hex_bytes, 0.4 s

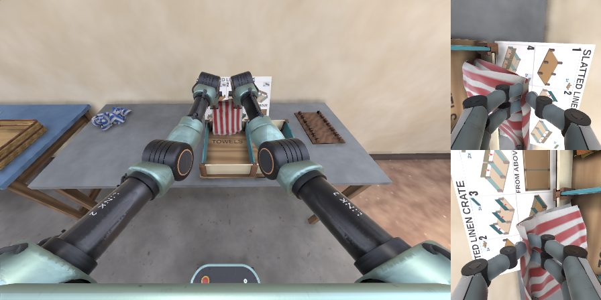R 61 407 706, 1 70 72, -1 72 -70, 0, tips 0 -7 143, 12 8 144, -12 7 144. L -54 407 704, 1 70 72, -1 -72 70, 0, tips 0 8 143, 12 -10 145, -12 -8 145. Base. Head 0 48. Camera 649, 0 74 67, 100 0 0

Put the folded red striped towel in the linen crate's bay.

7FF91777C6687F5803FFF8008008008008008008008008008016EA77898F815801FFF800800800800800800800800800800800800800800
